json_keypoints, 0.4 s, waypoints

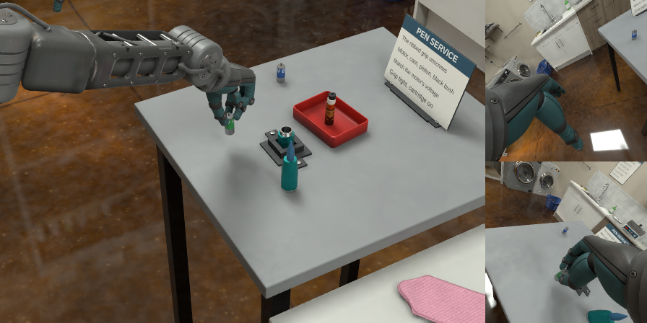R 369 -517 80, 4 0 -100, 98 19 4, 9, tips 15 34 124, 24 58 125, 6 58 125, -10 40 60. L 381 -77 137, 0 0 -100, -100 0 0, 96, tips 15 12 123, 21 -106 124, 4 -106 125, -13 -107 122. Camera -370 -1308 916, 53 54 -66, 71 -70 -1
{"right": {"points": [364.0, -517.8, 199.5, 354.3, -520.0, 79.0, 383.1, -514.5, 80.2], "thumb": [15.2, 34.1, 123.8], "index": [23.9, 58.3, 125.2], "middle": [6.2, 58.5, 125.1], "ring": [-9.8, 40.5, 60.4]}, "left": {"points": [381.1, -77.1, 257.1, 323.1, -77.2, 137.1, 439.1, -77.1, 137.1], "thumb": [15.0, 12.0, 123.1], "index": [21.1, -105.6, 124.2], "middle": [4.0, -106.2, 125.3], "ring": [-12.6, -106.9, 121.5]}}

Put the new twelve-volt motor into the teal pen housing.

{"right": {"points": [416.9, -569.2, 219.8, 411.4, -568.9, 99.5, 431.3, -571.0, 100.2], "thumb": [16.1, 44.1, 121.3], "index": [22.9, 53.4, 124.2], "middle": [5.8, 53.9, 123.2], "ring": [-9.8, 41.5, 57.4]}, "left": {"points": [381.4, -77.4, 257.7, 323.4, -77.1, 137.7, 439.4, -77.6, 137.7]}}
